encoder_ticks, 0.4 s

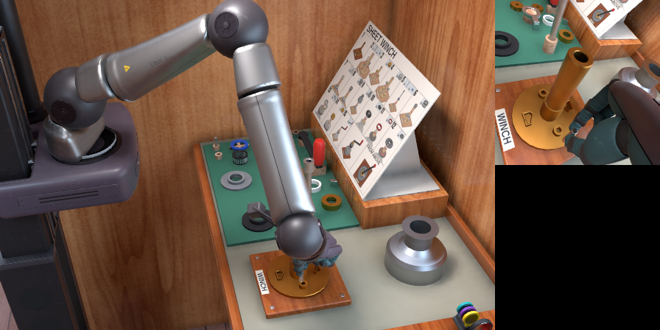R joints 22 64 -32 90 75 72 -132, 448 -216 104, -15 16 -98, 73 68 0, 0, tips 15 37 124, 16 55 125, 7 45 62, -10 43 56, -22 42 51. Torso joints 806. Base. Camera 206 -1041 954, 14 81 -57, 98 -19 -3
2294,2781,1683,3073,2904,2869,545,0,15,37,124,16,55,125,7,45,62,-10,43,56,-22,42,51,806,0,0,2048

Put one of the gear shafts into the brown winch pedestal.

2288,2811,1707,3078,2955,2827,539,0,16,45,121,17,48,122,7,45,62,-11,42,56,-21,41,51,807,0,0,2048
